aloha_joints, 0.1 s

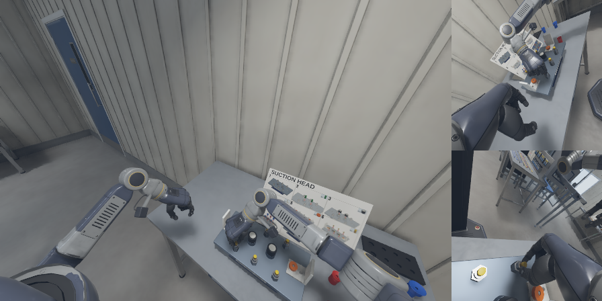R joints 7 57 -73 60 90 -78 -80, 436 64 122, 0 0 -100, -57 82 0, 1, tips 14 34 124, 16 55 126, 7 45 63, -10 43 56, -22 42 51. L joints 78 56 -72 103 84 -85 -44, 423 273 242, 0 0 -100, -50 87 0, 22, tips 15 -21 124, 15 -73 125, 6 -43 74, -10 -40 66, -21 -39 60. Torso joints 733. Base. Camera 120 24 765, 82 21 -54, 25 -97 0
[1.366, 0.974, -1.259, 1.790, 1.471, -1.485, -0.762, 0.23, 0.015, -0.021, 0.124, 0.015, -0.073, 0.125, 0.006, -0.043, 0.074, -0.010, -0.040, 0.066, -0.021, -0.039, 0.060, 0.128, 1.000, -1.282, 1.053, 1.575, -1.364, -1.402, 0.01, 0.014, 0.034, 0.124, 0.016, 0.055, 0.126, 0.007, 0.045, 0.063, -0.010, 0.043, 0.056, -0.022, 0.042, 0.051, 0.733, 0.000, 0.000, 0.000]

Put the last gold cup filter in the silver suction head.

[1.365, 0.974, -1.259, 1.790, 1.471, -1.485, -0.762, 0.23, 0.015, -0.021, 0.124, 0.015, -0.073, 0.125, 0.006, -0.043, 0.074, -0.010, -0.040, 0.066, -0.021, -0.039, 0.060, 0.126, 0.998, -1.282, 1.047, 1.573, -1.362, -1.407, 0.00, 0.014, 0.036, 0.123, 0.016, 0.052, 0.125, 0.007, 0.045, 0.063, -0.010, 0.043, 0.056, -0.021, 0.041, 0.052, 0.733, 0.000, 0.000, 0.000]
